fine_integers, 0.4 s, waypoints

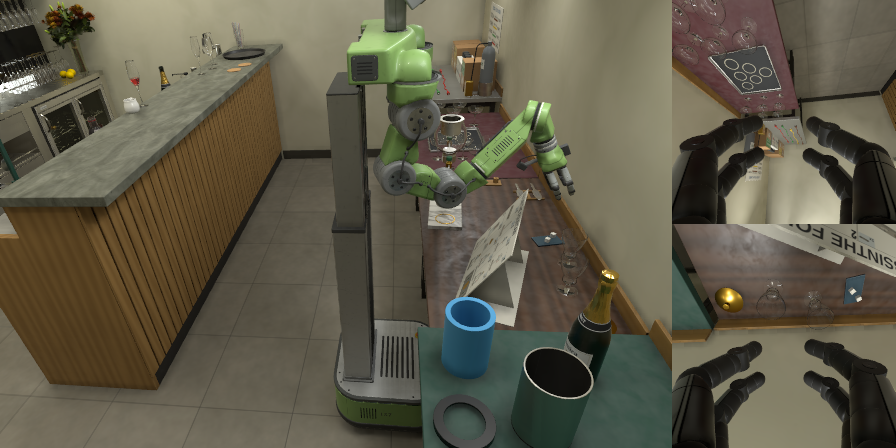R 526 -88 368, 44 1 -90, -1 100 1, 42, tips 18 -29 146, 18 29 147, -18 28 146, -18 -29 147. L 58 820 527, 16 69 -71, -97 23 0, 42, tips 18 29 147, 18 -29 147, -18 -28 146, -18 28 146. Base. Camera 53 -1322 1022, -15 83 -53, 99 13 -7
52624,-8834,36814,-53,26898,139,4153,1808,-2901,14612,1842,2852,14664,-1842,2841,14643,-1842,-2864,14670,5827,82030,52660,-15278,19226,6263,4246,1842,2921,14693,1842,-2925,14658,-1842,-2839,14621,-1842,2841,14621,0,0,0

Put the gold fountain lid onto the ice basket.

57731,-17766,26558,3958,26903,-828,4187,1808,-2919,14617,1842,2884,14671,-1842,2872,14650,-1842,-2870,14651,5840,82054,52652,-15281,19226,6272,4217,1842,2943,14688,1842,-2984,14657,-1842,-2846,14616,-1842,2846,14615,-5,22,1
